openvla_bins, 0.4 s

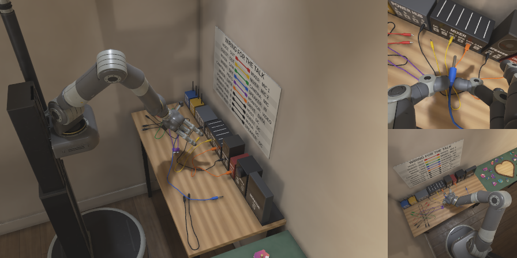R -47 10 1836, 48 44 76, 65 40 -65, 5, tips 0 -16 159, 30 94 176, 0 12 159, -30 95 176. Base. Camera 1382, -1 -77 -64

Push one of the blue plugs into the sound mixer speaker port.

118 118 180 135 160 143 0 128 128 128 128 128 128 128 128 128 128 128 128 128 128 128
